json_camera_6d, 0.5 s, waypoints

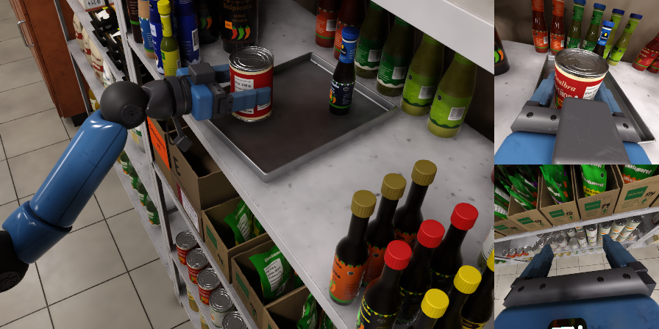R -8 450 627, 64 18 75, 50 63 -59, 94. L 8 -141 848, 88 -22 41, 45 61 -65, 74. Camera 1775, -1 -72 -69
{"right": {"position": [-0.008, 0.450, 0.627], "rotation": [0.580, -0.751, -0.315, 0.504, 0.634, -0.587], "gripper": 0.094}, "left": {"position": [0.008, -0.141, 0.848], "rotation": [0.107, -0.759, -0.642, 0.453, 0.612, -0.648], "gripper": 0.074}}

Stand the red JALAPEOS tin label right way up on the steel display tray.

{"right": {"position": [-0.009, 0.451, 0.626], "rotation": [0.579, -0.752, -0.315, 0.504, 0.634, -0.587], "gripper": 0.094}, "left": {"position": [0.007, -0.132, 0.857], "rotation": [0.116, -0.759, -0.641, 0.446, 0.616, -0.650], "gripper": 0.094}}
